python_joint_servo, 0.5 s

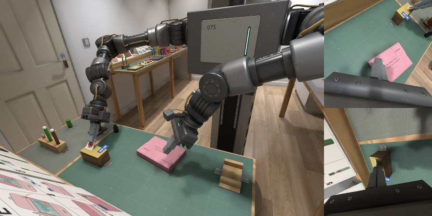R joints 81 60 -104 104 -30 -21 20, 609 -347 877, 60 24 -76, -76 -13 -64, 0. L joints 92 11 -113 108 -38 -27 -48, 511 -47 888, 34 -48 -81, -73 -68 9, 0. Torso joints 730. Camera 839 213 1265, -69 -56 -46, -59 80 -8
right.servo_j([1.419, 1.053, -1.807, 1.821, -0.524, -0.361, 0.342])
right.gripper.move(0.000)
left.servo_j([1.608, 0.194, -1.980, 1.882, -0.659, -0.463, -0.845])
left.gripper.move(0.000)
torso.move(0.730)

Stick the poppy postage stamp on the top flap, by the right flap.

right.servo_j([1.476, 1.061, -1.778, 1.843, -0.610, -0.343, 0.388])
left.servo_j([1.608, 0.193, -1.980, 1.882, -0.659, -0.462, -0.845])
